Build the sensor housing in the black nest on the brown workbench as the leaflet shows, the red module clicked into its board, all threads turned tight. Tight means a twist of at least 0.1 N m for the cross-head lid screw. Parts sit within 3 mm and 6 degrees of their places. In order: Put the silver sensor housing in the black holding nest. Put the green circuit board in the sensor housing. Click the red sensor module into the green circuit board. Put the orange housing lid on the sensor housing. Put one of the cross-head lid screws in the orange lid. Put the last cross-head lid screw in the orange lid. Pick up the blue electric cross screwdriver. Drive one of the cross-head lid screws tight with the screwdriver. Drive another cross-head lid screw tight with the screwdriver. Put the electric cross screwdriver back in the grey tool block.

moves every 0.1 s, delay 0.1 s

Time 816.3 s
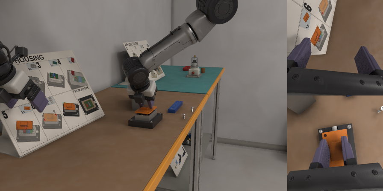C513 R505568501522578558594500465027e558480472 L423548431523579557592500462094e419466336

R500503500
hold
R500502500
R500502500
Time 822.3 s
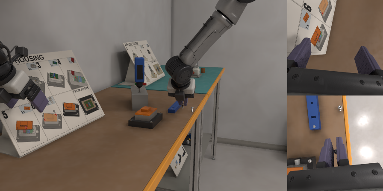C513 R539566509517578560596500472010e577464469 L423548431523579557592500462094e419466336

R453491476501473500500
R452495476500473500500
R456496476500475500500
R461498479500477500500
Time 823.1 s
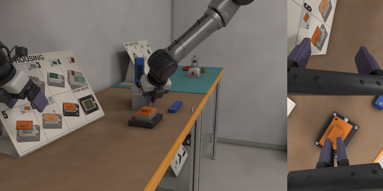C513 R505561492477577559593500537010e573467471 L423548431523579557592500462094e419466336

R498510499
R500506500
R501502500500500500500
hold
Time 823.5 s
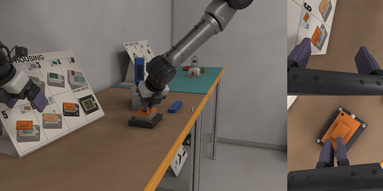C513 R503566491475578558592500540010e570470471 L423548431523579557592500462094e419466336

hold
R500501501
R501502502
hold
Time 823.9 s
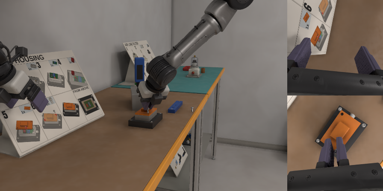C513 R504566491475578558591500540010e570470471 L423548431523579557592500462094e419466336

R500502501
R500502500
R500502500
R500502500500499500500
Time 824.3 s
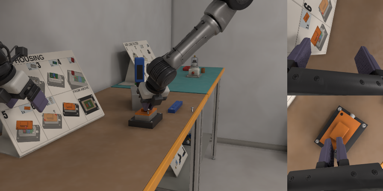C513 R504567491475578558592500540010e570470471 L423548431523579557592500462094e419466336

R500502500
hold
hold
hold
R500502500
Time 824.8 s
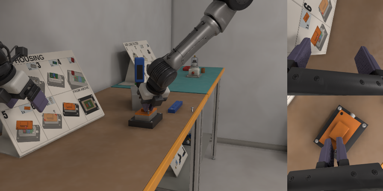C513 R504568491474578557591500541010e570470471 L423548431523579557592500462094e419466336

R500504500
R499504500
R500504500500501500510
R500502500500501500508
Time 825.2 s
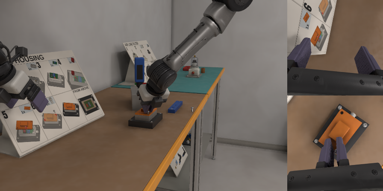C513 R504569491474578557591500541010e569471470 L423548431523579557592500462094e419466336

hold
hold
hold
hold
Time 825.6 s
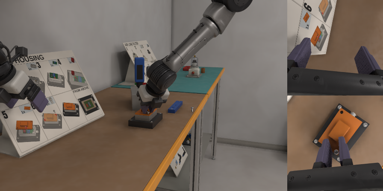C513 R504569491475578558591500540018e569472470 L423548431523579557592500462094e419466336

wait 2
R500496499e501497504
R500492499500500500507
R500488501
R501486501
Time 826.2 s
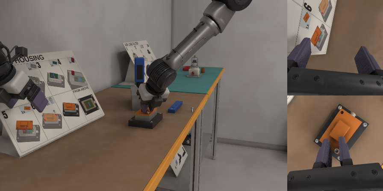C513 R504568491475578558591500540018e569471471 L423548431523579557592500462094e419466336

R507486506500502500500
R514488513500506500500
R524494522500511500500
R533500529501514500500
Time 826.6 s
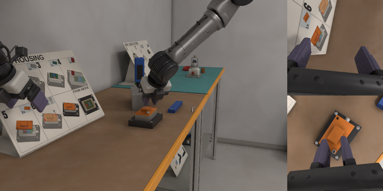C513 R508561495478578559594500535025e574465472 L423548431523579557592500462094e419466336

R539502534501516500500
R540503535500517500500
R540504535500518500500
R540504535501518500500e502493505
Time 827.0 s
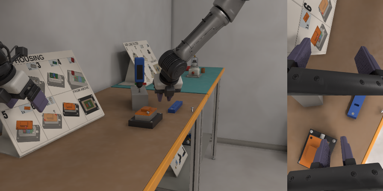C513 R522562507491577563599500514025e577462472 L423548431523579557592500462094e419466336

R540503534501517500500
R540503535500517500500
R539504533500517500500
R536504531500516500500
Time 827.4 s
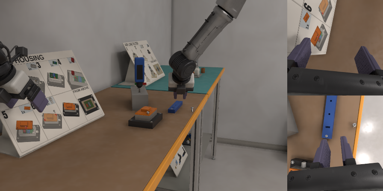C513 R540564522507577563599500488025e577460474 L423548431523579557592500462094e419466336

R530508525500514500500
R523511520501511500500
R513513511500506499500
R505513504
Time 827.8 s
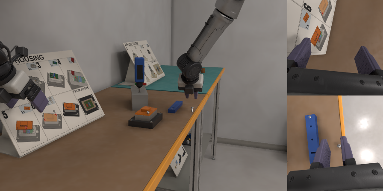C513 R554567534520577561595501467025e574462476 L423548431523579557592500462094e419466336

R501508500500500500500
hold
hold
hold
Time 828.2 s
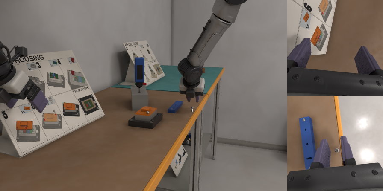C513 R555571535522577560594500466025e572464476 L423548431523579557592500462094e419466336

R498506500
R498511500
R497514500
R499513500
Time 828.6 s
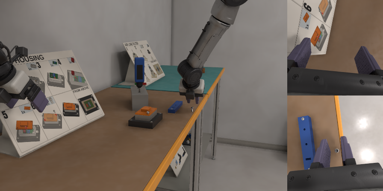C513 R555573535521577560594500466025e570466476 L423548431523579557592500462094e419466336

R500511500
R500508500
hold
hold
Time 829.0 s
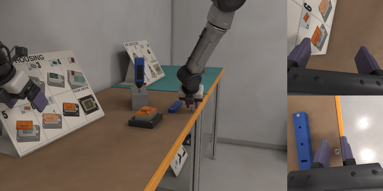C513 R554578535521577561594500466025e566470476 L423548431523579557592500462094e419466336

R500500500500500499475
hold
hold
hold
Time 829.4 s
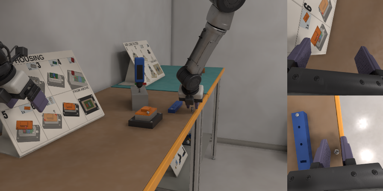C513 R554578535522576561594500466025e566470476 L423548431523579557592500462094e419466336

hold
hold
hold
hold
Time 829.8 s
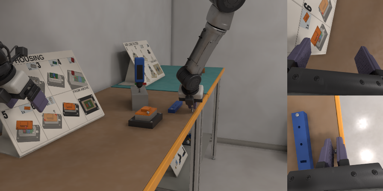C513 R554578535522576561594500466010e566470476 L423548431523579557592500462094e419466336

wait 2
R500493500
R500485499
R499476499
R495470498500498501500e520476504
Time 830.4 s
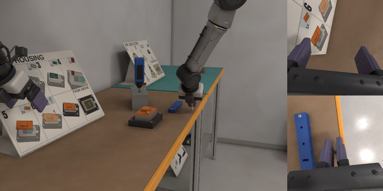C513 R554575535522576560594500466009e568468476 L423548431523579557592500462094e419466336

R480471493500492501500
R465477486500485500500
R452487480500481500500
R449493479500479500500
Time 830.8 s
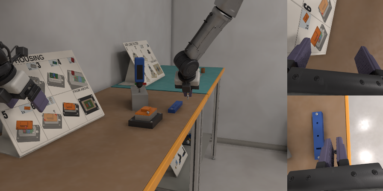C513 R546563531515577562597500477009e576460477 L423548431523579557592500462094e419466336

R447496479500478500500
R447496479500478500500
R449497479500479500500
R452497480500481501500e489506507
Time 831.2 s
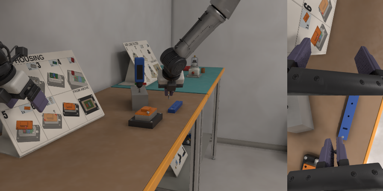C513 R524561522495577564600499509009e574461477 L423548431523579557592500462094e419466336

R458498481500483501500
R465501484500485500500
R474507488500489500500
R482511493500493500500
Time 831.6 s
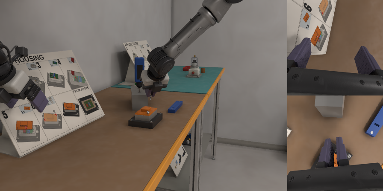C513 R505560514478577561594500534009e569464480 L423548431523579557592500462094e419466336

R492513496
R498511498499499500500
R501506499
hold
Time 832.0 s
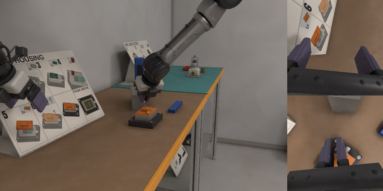C513 R500565512474577559591500540009e566468480 L423548431523579557592500462094e419466336

R500500500
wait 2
R499501501
R499502502
R500502501501500500500
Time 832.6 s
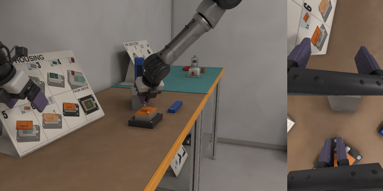C513 R500566512474577558591500540009e565468480 L423548431523579557592500462094e419466336

R500502500
R500502500
R500502501
R501502500
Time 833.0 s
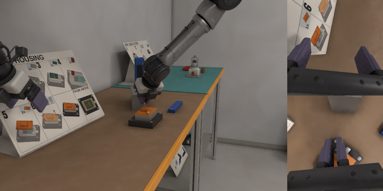C513 R500567513474576559591500540009e564469479 L423548431523579557592500462094e419466336

hold
R500501500
hold
hold
hold
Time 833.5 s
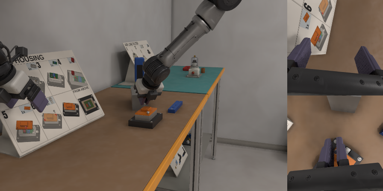C513 R500567513474576559591500540009e564469479 L423548431523579557592500462094e419466336

R500502500
R500504499
R500504499
R500504500500500500510
R500502500500500500508
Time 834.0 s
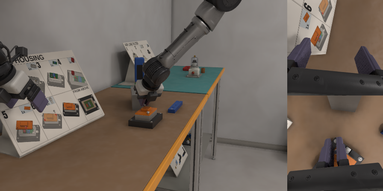C513 R500569512474576559591500540009e564470479 L423548431523579557592500462094e419466336

hold
hold
hold
hold
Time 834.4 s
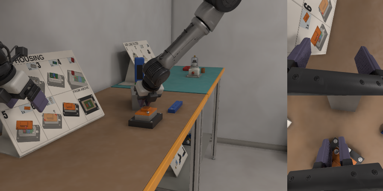C513 R500569512474576559591500540017e563470479 L423548431523579557592500462094e419466336

R500496500
R500492500500500500540
R500488500500500500540
R500484501500500500540
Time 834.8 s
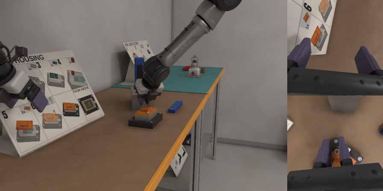C513 R500567512474576559591500540017e564469479 L423548431523579557592500462094e419466336

R500478501500500500540
R500472501499500500540
R500464506497501499540
R499457513495503498500e511470518
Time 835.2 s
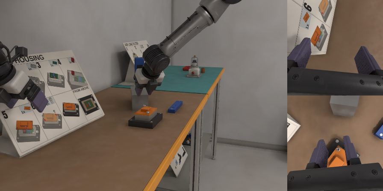C513 R500554513475578558592500540044e570461482 L423548431523579557592500462094e419466336

R498458522491505496500
R498462527487507495500
R497465530485508495500
R497466531484508495500
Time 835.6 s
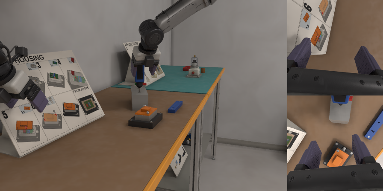C513 R500539522484586548595500532066e572451490 L423548431523579557592500462094e419466336

R496466531484508496500
R496466532484508496500
R496465532483508496500
R496464534483509496500
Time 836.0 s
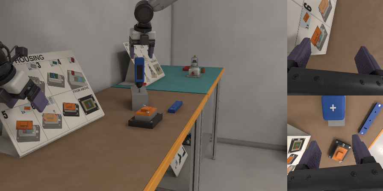C513 R499524536494596527598500521066e568438500 L423548431523579557592500462094e419466336

R496469535482509497500
R495479533482509498500
R496502521488506499500
R498522507495502500500
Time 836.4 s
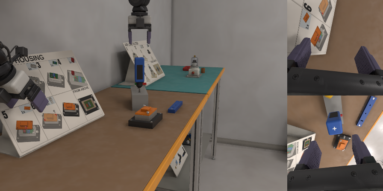C513 R497514551499600501600501508066e558430510 L423548431523579557592500462094e419466336

R500528499
R500520500500500500500
R500510500
hold
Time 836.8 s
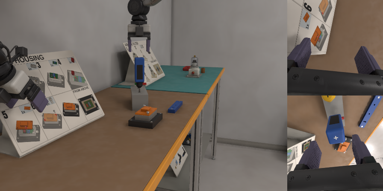C513 R497523551499600500600501507066e555435510 L423548431523579557592500462094e419466336

hold
hold
R500508500
R500517500
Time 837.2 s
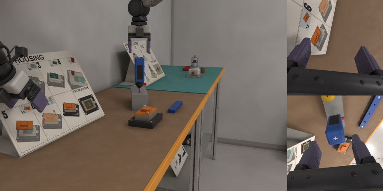C513 R497523551499600500600501507066e555435510 L423548431523579557592500462094e419466336

R500525499
R500530500e488514501
R500529500
R500524500
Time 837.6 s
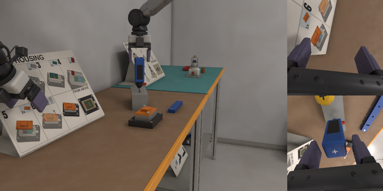C513 R497534551499600500600501507066e551440510 L423548431523579557592500462094e419466336

R501518500
R500512500
R500506500
R500502500
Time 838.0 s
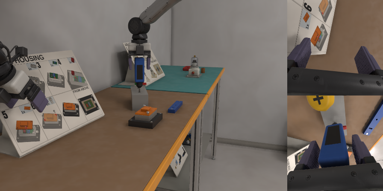C513 R497541551499600500600501507066e548445510 L423548431523579557592500462094e419466336

hold
R500500500500500500464
hold
hold
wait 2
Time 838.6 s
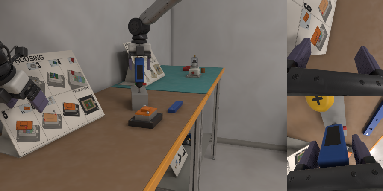C513 R497542551499600500600501507066e548445510 L423548431523579557592500462094e419466336

hold
hold
hold
hold
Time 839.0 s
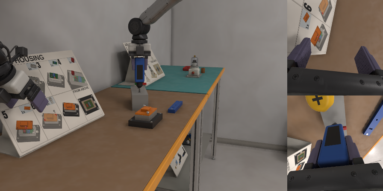C513 R497542551499600500600501507042e548445510 L423548431523579557592500462094e419466336

hold
R500493500
R500485500
R500474501
R500467501
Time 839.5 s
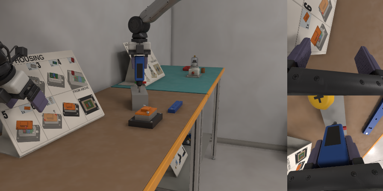C513 R497539550499600500600501507042e549444510 L423548431523579557592500462094e419466336

R500463501
R500464499
R501467492e514480499
R502472481e517482496
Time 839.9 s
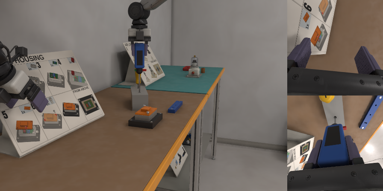C513 R497524550499600500600501507042e555436510 L423548431523579557592500462094e419466336

R504485468e520490491
R506499457e520498488
R507506452
R506506453
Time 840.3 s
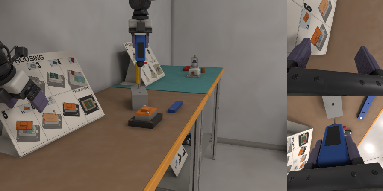C513 R498517537499600500600501507042e563431506 L423548431523579557592500462094e419466336

R506505456
R506505459
R505505465
R503507472
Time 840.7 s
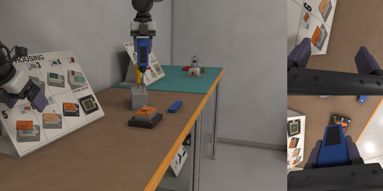C513 R501520518499600500600501507042e570433500 L423548431523579557592500462094e419466336

R502511481500500499500
R501514489
R500513496
R501509499
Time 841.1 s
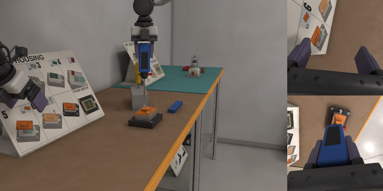C513 R502525509500600500600500507042e571437498 L423548431523579557592500462094e419466336

R501504501
hold
hold
hold
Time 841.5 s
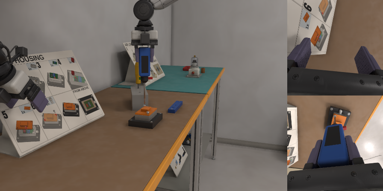C513 R502528509500600500600500507042e570438498 L423548431523579557592500462094e419466336

R500500500
R500502501
R500503500
R500502500
R500501500
